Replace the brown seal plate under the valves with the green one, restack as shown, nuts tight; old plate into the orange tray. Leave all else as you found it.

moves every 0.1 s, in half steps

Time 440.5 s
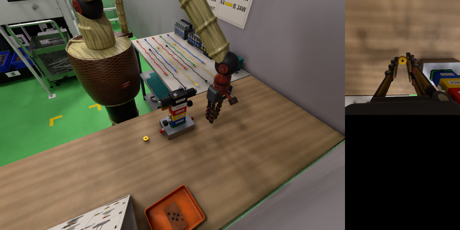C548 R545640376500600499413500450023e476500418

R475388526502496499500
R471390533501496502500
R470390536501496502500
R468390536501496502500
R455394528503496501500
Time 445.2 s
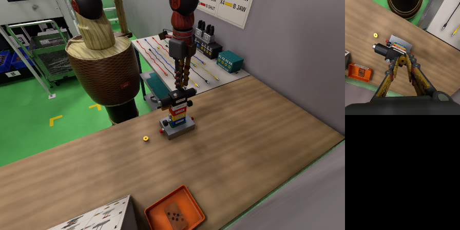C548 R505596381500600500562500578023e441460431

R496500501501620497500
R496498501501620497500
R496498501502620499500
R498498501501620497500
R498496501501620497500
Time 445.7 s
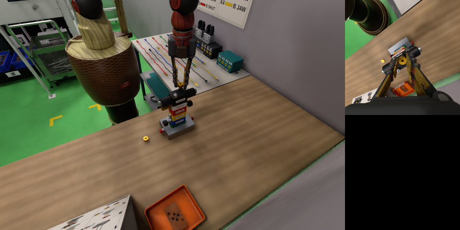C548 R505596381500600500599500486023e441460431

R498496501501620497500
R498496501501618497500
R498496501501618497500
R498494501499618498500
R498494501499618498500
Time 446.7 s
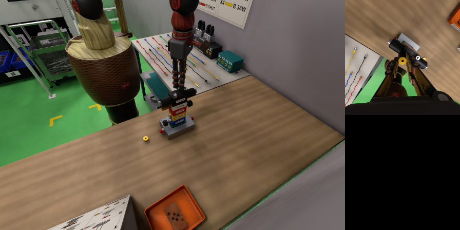C548 R505597381500600500458500409023e440460431

hold
R498492501499500498500
hold
hold
R497492499500500500510
R497492499500500500508
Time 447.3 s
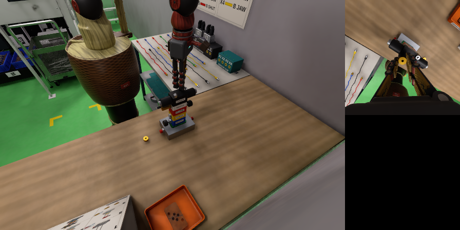C548 R505597381500600500458500409023e440460431

hold
hold
hold
R494498502
R496500501500476500500
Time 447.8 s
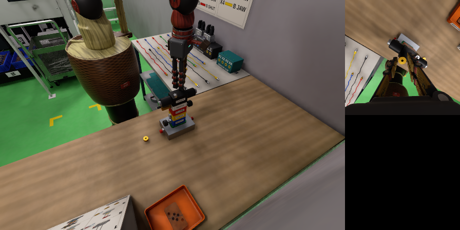C548 R505596381500600500459500409031e440460431

R496500501500432500500
R496498501500396500500
R496498501500382500500
R496496501500380500500
R496498501498380501500
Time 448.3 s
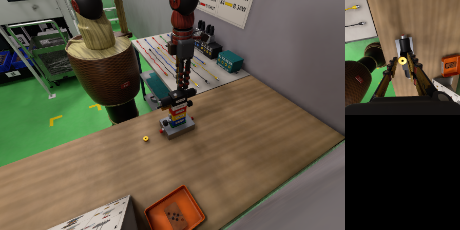C548 R505596381500600500546500411031e440460431

R496496499498380501500
R496498499500380500500
R497496499500380500500
R498498501500380500500
R498496501500380500500
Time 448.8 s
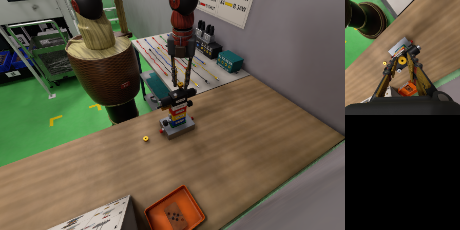C548 R505596381500600500600500496031e440460431

R496496501500380500500
R496496499498380501500
R496498499498380501500
R498498501498380501500
R498498501500380500500
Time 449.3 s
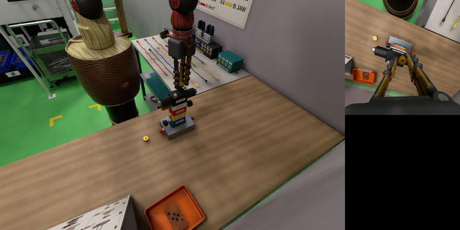C548 R505596381500600500554500584031e440460431

R497496499500380500500
R496496499500382500500
R496496499498382501500
R496498501498380501500
R498498501498380501500
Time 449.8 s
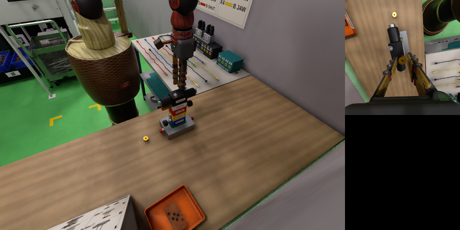C548 R505596381500600500455500589031e440460431

R498498501500380500500
R497496499500380500500
R496496499500380500500
R496496501498380501500
R496498501498380501500
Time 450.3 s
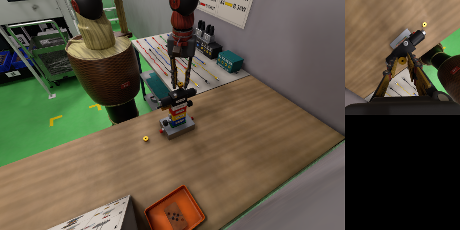C548 R505596381500600500400500506031e440460431

R496496501500380500483
R496496499500380500500
R497496499500406500500
R498498501500450500500
hold
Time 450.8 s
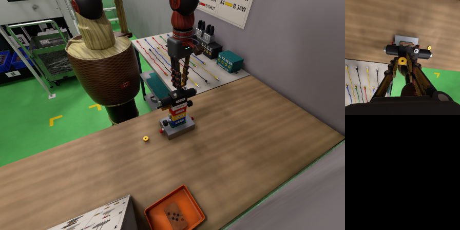C548 R505596381500600500422500437025e441460431

hold
hold
hold
hold
R496496501499544498500
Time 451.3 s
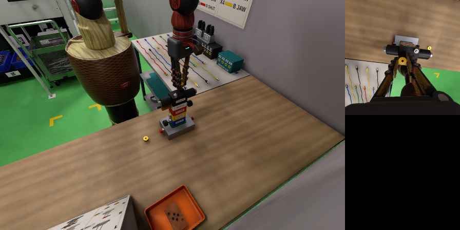C548 R505596381500600500421500438024e441460431

R496496501499590498500
R496496501500614500500
R496496501502616499500
R496496501502616499500
R496496501502616499500
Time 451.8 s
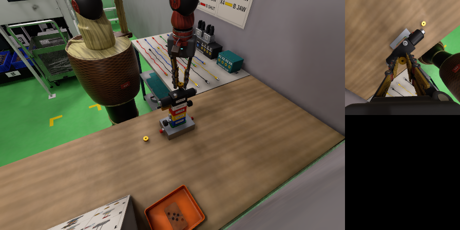C548 R505596381500600500405500531023e440460431

R496496501501616497500
R496496501501616497500
R496496501501616497500
R496496501502616499500
R496496501502616499500
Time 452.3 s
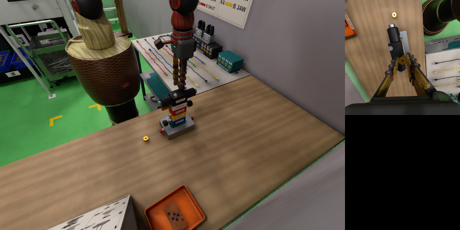C548 R505596381500600500475500597023e440460431

R496496501501616497500
R496496501501616497500
R496496501501618497500
R498496501502618499500
R498496501502616499500
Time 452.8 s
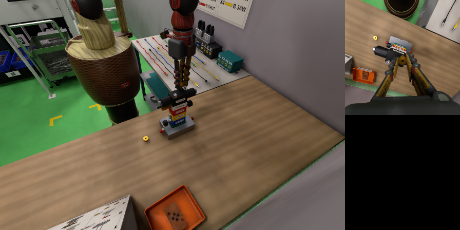C548 R505596381499600499569501572023e440460431

R498496501501616497500
R498496501501616497500
R498496501501616497500
R498496501501616497500
R498496501501616497500
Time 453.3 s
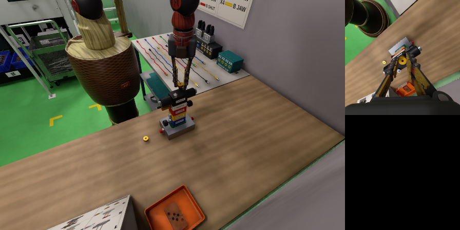C548 R505597381499600500598501480023e441460431

R498496501501616496500
R496496501499616496500
R498494501499616498500
R498494501499616498500
R496494499499616498500
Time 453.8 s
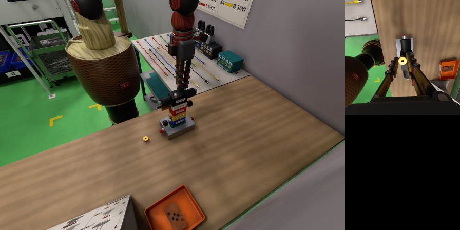C548 R505597381500600500536500407023e441460431

R496494499499616498500
R496494499499612498510
R496494501499592498508
R496494501499564498500
R496494501500534500500
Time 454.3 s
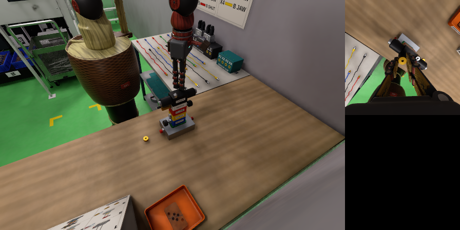C548 R505597381500600500460500408025e440460431

hold
hold
hold
R497498499
hold
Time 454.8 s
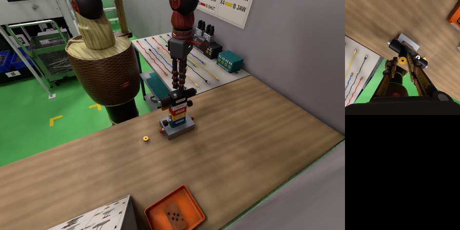C548 R505596381500600500458500409031e440460431

hold
hold
R498496501500454500500
R498498501500408500500
R497498499500382500500
R496498499500380500500
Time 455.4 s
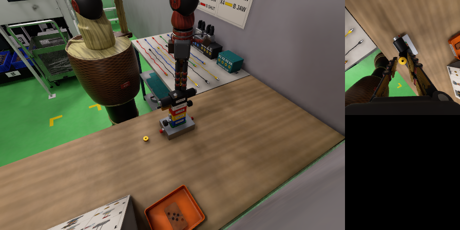C548 R505596381500600500507500400031e441460431

R496496499500380500500
R496496501500380500500
R496496501500380500500
R496496501500380500500
R497496499500380500500
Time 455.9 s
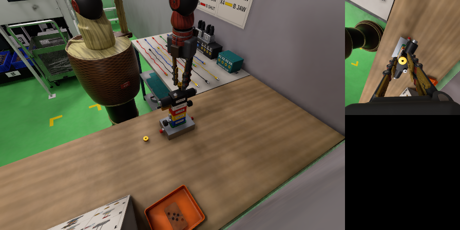C548 R505596381500600500590500456031e440460431

R497496499498380501500
R497498499498380501500
R496498501500380500500
R496496501500380500500
R496496499500382500500
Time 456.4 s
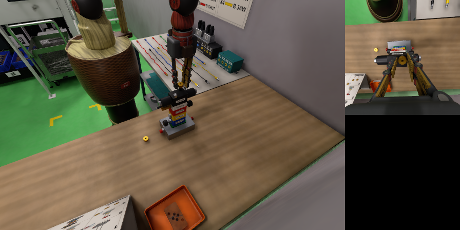C548 R505596381500600500583500555031e440460431

R496496501498380501500
R498498501498380501500
R498496501500380500500
R497496499500380500500
R497496499500380500500
